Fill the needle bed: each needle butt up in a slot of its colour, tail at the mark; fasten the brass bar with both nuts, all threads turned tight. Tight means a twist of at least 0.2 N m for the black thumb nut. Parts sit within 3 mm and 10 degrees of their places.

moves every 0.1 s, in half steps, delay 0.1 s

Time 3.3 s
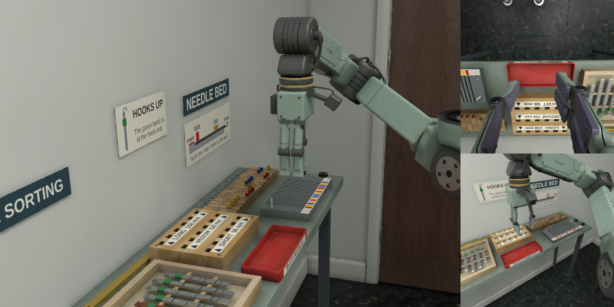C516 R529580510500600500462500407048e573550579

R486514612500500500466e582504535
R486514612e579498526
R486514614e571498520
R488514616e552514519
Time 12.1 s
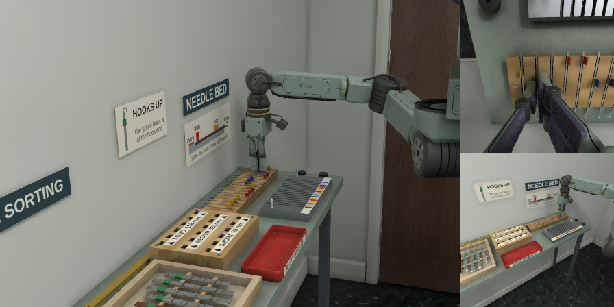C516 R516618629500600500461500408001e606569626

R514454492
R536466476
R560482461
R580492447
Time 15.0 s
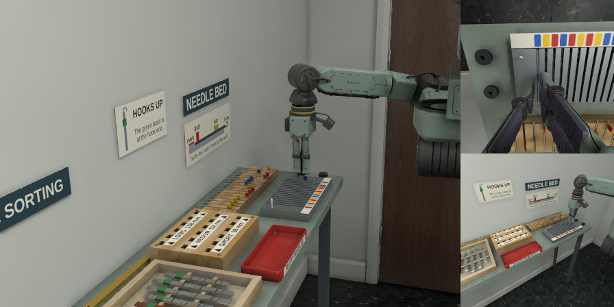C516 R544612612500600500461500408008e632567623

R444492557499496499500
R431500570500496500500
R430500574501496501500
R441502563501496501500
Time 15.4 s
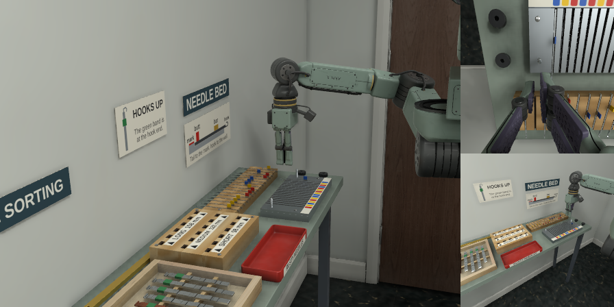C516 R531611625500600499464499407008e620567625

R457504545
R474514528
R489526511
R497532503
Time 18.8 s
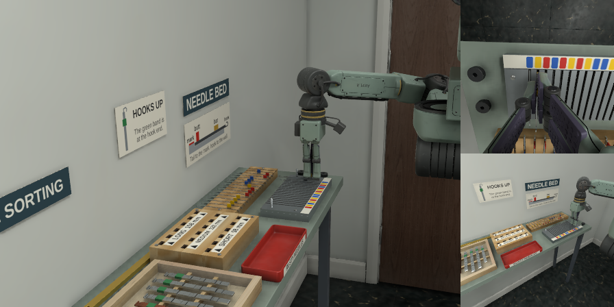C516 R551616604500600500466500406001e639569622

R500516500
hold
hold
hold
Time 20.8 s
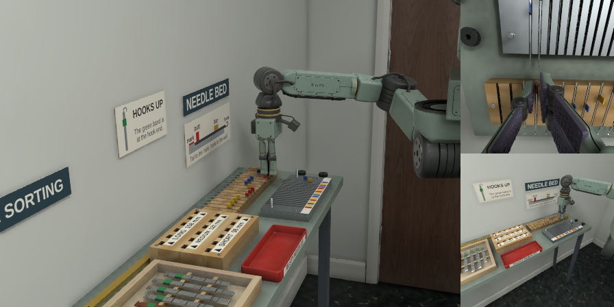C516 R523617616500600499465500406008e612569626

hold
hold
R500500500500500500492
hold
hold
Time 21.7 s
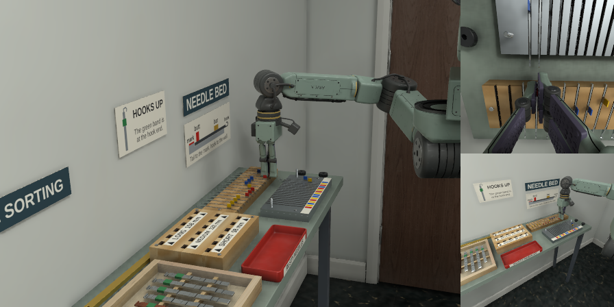C516 R523618616500600500465500406001e612569626

R501480499
R506464497
R526468489
R547482476
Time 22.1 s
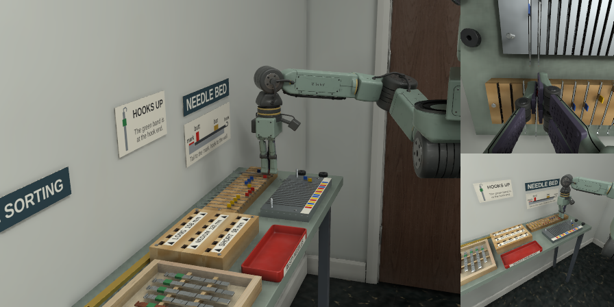C516 R524613615500600500465500406001e614566625

R572492463
R585496456e581494491
R592500451
R591502453499498499500
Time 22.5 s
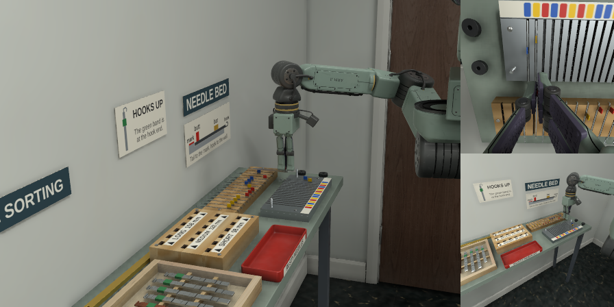C516 R539612607499600500465500406001e630566623

R574508461
R554514472499500499500
R530518485
R511518494
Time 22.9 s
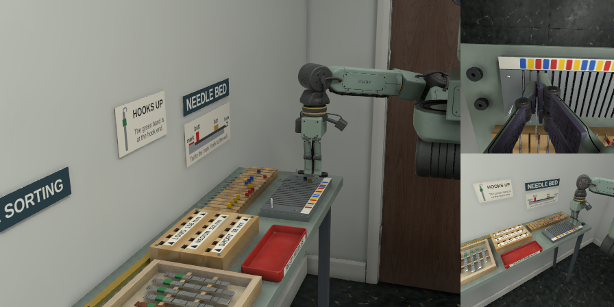C516 R553613600499600500465500406001e639567621

R501514499
hold
hold
hold
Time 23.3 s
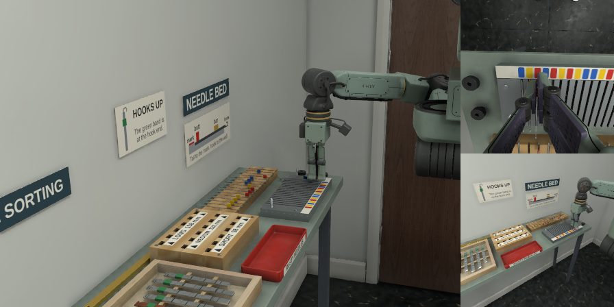C516 R554616600500600500465500406001e641569621

R500506500
R500512500
R500516500
R500516500
hold
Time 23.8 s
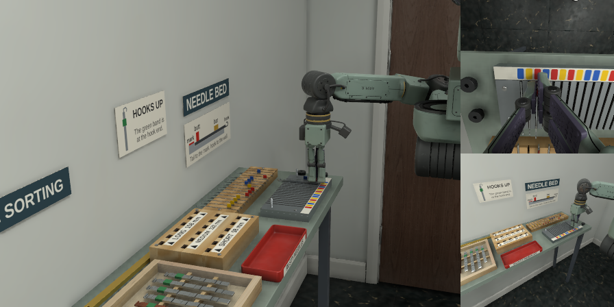C516 R554618600500600500465500406001e641570621

hold
hold
R500500500500500500510
R500500500500500500503
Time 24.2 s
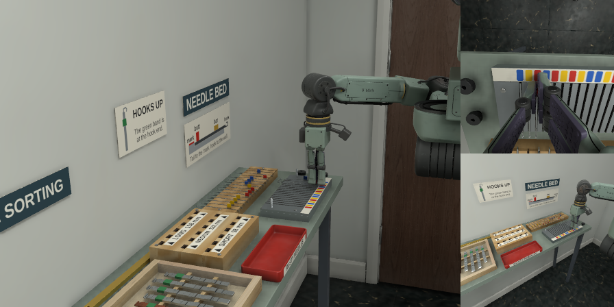C516 R554619600500600500465500406002e641570621

R500488500
R500466500
R487456507
R469466519
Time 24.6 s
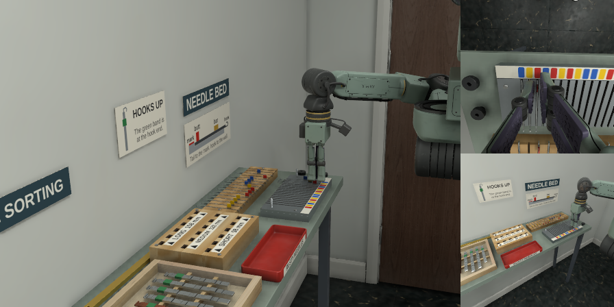C516 R553613600500600500465500406008e640568621

R445482535500502500500
R425494549
R412498556500504500500
R405500560e415490510
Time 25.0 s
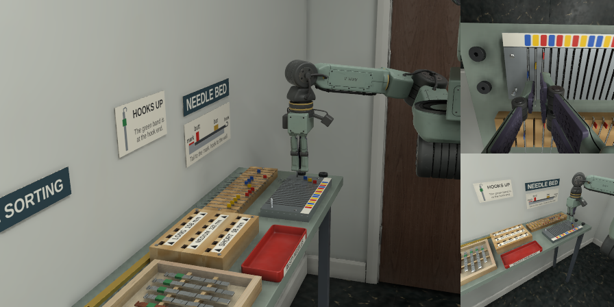C516 R541611608500600500464500407008e631566623

R407502560501504501500
R409500559
R417502553501502501500
R433502543501502501500
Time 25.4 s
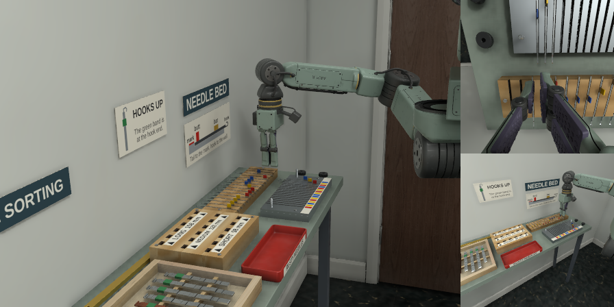C516 R520611621501600499462499408008e609565625

R459512526
R481524513
R496534504
R500530500
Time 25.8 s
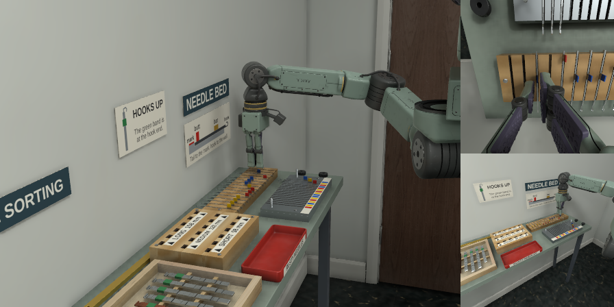C516 R515615625500600499461499408008e604567625

R501522499
hold
hold
hold
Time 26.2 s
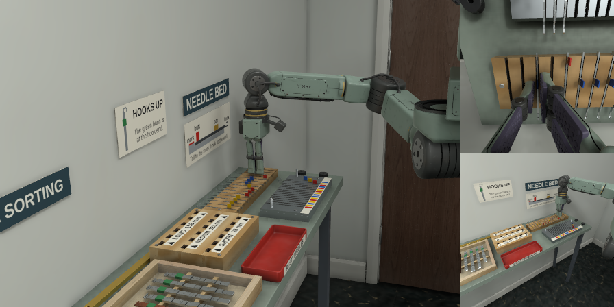C516 R515618625500600500461500408008e604569625

R500500500500500500492
hold
hold
hold
R500488500
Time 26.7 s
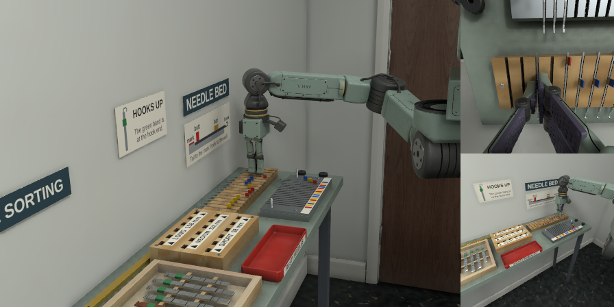C516 R515618625500600500461500408001e605569625

R501470499
R513464487
R533474471
R554488455
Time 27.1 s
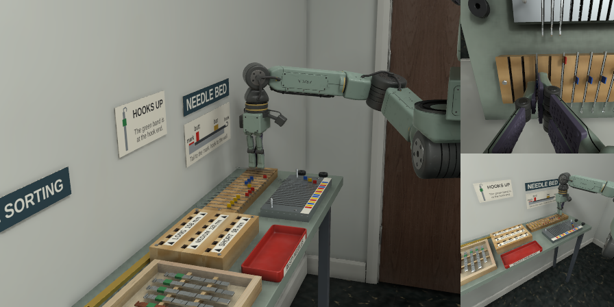C516 R517613623500600500461500408001e607566625

R570496443
R578500434
R583500427
R574504436
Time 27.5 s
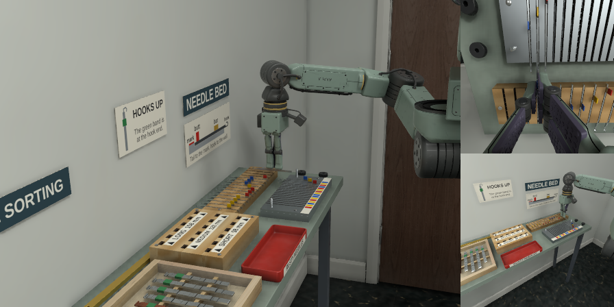C516 R529612612499600501461500408001e618565625

R563510447
R540516466
R519520485
R504516496
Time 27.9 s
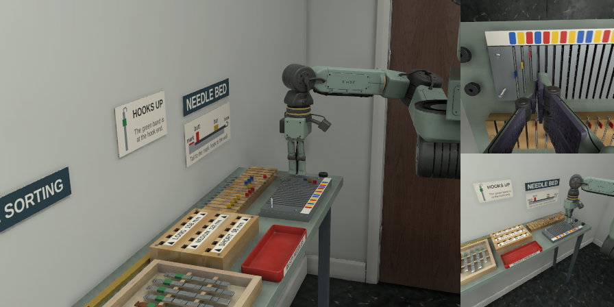C516 R542614601499600500461500408001e629567624

hold
R500502500
hold
hold
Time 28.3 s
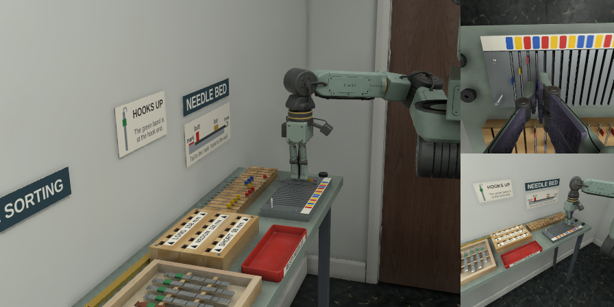C516 R542616601500600500461500408001e629567624

R500508500
R500514500
R500516500
R500514500
hold
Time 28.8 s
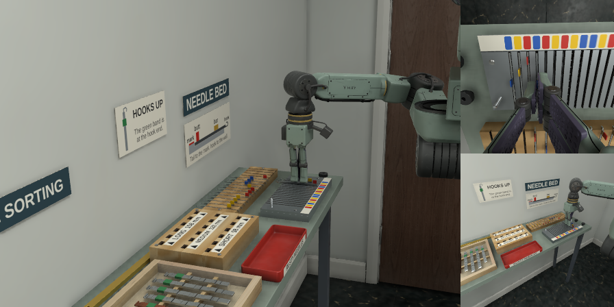C516 R542618601500600500461500408001e629568624

hold
R500500500
hold
R500500500500500500510
R500500500500500500503
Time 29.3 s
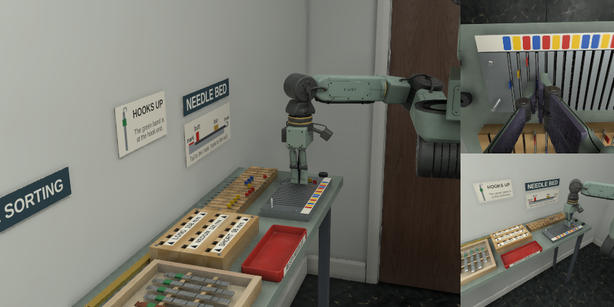C516 R542619601500600500461500408001e629569624

R500496500
R497478500
R489462506
R462470518500498500500
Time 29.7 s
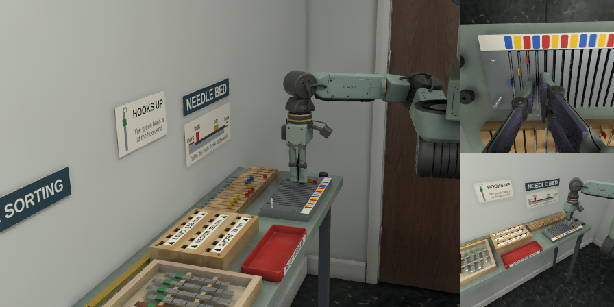C516 R541615601500600500461500408008e628567624

R432486533500496500500
R409498542500494500500
R412502542501494499500
R440508528
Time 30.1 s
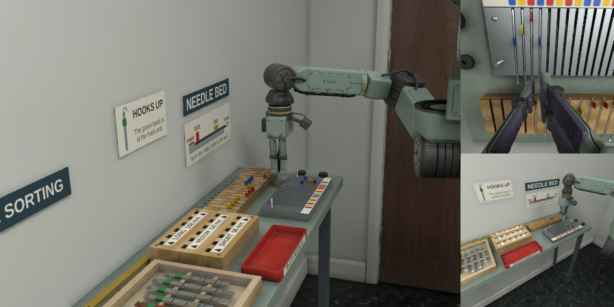C516 R525613609501600499465499406008e613566625

R469516514
R489524506e499506501
R496526501
R501518501501500501500
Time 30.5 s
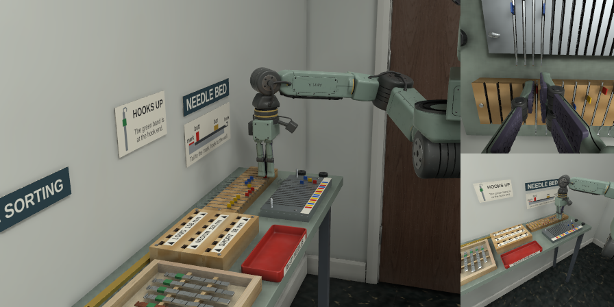C516 R521617611501600500465500406008e609567625

hold
R500500500
hold
hold
hold
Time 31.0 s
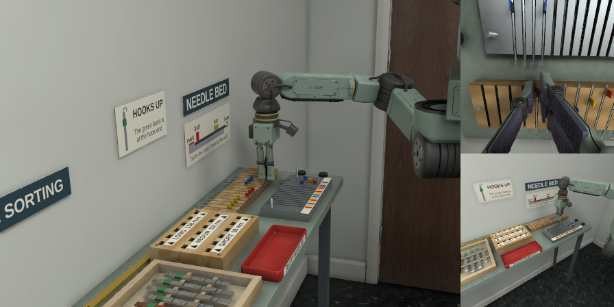C516 R521618611500600500465500406008e610568625

R500500500500500500492
hold
hold
hold
R501490499
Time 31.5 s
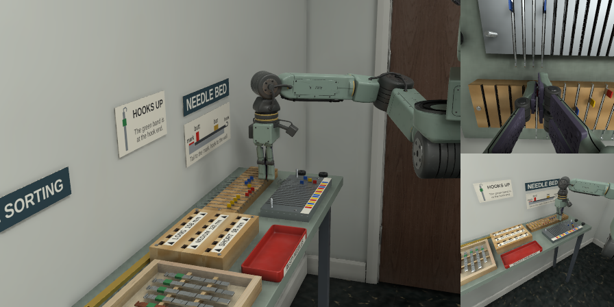C516 R521618611500600500465500406001e610568625

R501470499
R513462493
R536472482
R558488468
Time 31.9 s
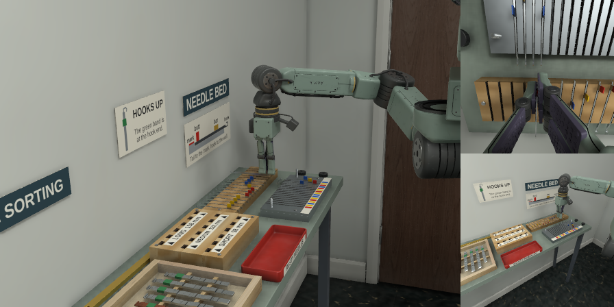C516 R522613610500600500465500406001e610565625

R578496457
R590498451
R592500449
R584504454
